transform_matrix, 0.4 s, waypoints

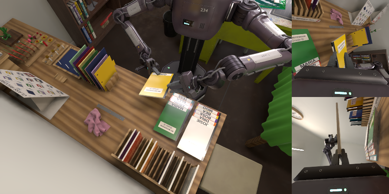R 429 -104 133, 60 70 39, 30 26 -92, 7. L 552 13 249, 14 -78 -61, -45 -60 66, 24. Base. Camera 929 99 950, -37 -23 -90, -40 92 -8
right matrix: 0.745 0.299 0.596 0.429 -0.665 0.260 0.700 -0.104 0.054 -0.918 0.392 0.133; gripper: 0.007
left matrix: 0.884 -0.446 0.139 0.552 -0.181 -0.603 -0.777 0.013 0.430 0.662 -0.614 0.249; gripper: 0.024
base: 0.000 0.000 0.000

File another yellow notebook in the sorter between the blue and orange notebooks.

right matrix: 0.775 0.388 0.498 0.441 -0.625 0.358 0.693 -0.106 0.090 -0.849 0.520 0.165; gripper: 0.000
left matrix: 0.918 -0.385 0.098 0.556 -0.147 -0.557 -0.817 0.028 0.369 0.735 -0.568 0.299
